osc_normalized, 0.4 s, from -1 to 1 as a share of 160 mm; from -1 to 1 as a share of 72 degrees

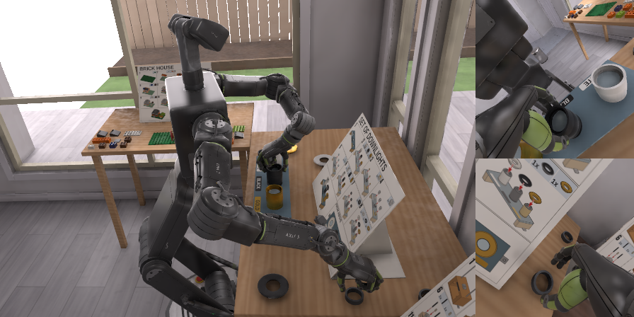R 343 -530 869, -1 0 -100, 98 -18 -1, 58, tips 15 10 124, 24 83 125, 6 83 125, -10 40 66, -21 39 60. L 266 -13 948, 0 0 -100, 91 -41 0, 55, tips 16 -10 125, 24 -80 126, 6 -79 126, -10 -42 56, -22 -41 51. Base. Camera -52 -1200 1752, 13 84 -52, 98 -21 -8

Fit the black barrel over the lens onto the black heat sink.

[0.001, 0.005, 0.003, 0.000, 0.000, 0.000, -0.21, 0.000, 0.000, 0.000, 0.000, 0.000, 0.000, 0.000, 0.000, 0.000, 0.000, 0.000, 0.000, 0.000, 0.000, 0.000, 0.007, 0.003, -0.005, 0.001, -0.011, 0.626, -0.33, -0.007, 0.010, 0.000, 0.001, -0.025, 0.001, -0.002, -0.037, 0.001, 0.001, 0.004, 0.036, 0.003, 0.009, 0.027, 0.000, 0.000, 0.000]
